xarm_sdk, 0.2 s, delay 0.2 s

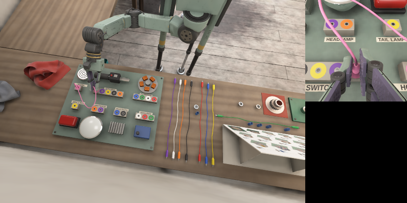R 588 -459 66, 70 -3 -71, -4 -100 1, 10. Base. Camera 893 -151 772, -35 -1 -94, -12 99 4
arm.set_servo_cartesian([588.0, -459.1, 65.5, 179.5, -44.4, -2.0])
arm.set_gripper_position(74)
base.move(0.0, 0.0, 0.0)

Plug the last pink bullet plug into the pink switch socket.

arm.set_servo_cartesian([586.0, -458.9, 66.9, 179.5, -44.3, -2.0])
arm.set_gripper_position(181)
